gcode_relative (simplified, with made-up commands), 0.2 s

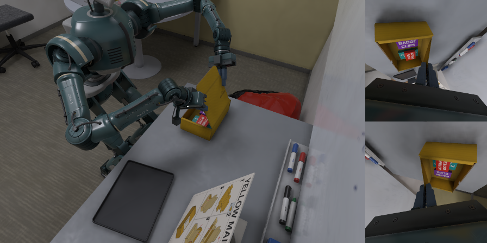R 538 -69 900, 36 62 -70, -88 -2 -47, 4. L 541 114 899, 36 -62 -70, 88 -2 47, 4. Base. Camera 773 -712 1531, -31 62 -72, 88 47 3

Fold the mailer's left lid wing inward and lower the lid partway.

T1 G91 G1 X-10.1 Y0.1 Z-7.3 A-0.1 B-7.6 C-0.1 S0.3
T2 G91 G1 X-10.5 Y0.7 Z-8.6 A0.1 B-7.7 C0.1 S0.1
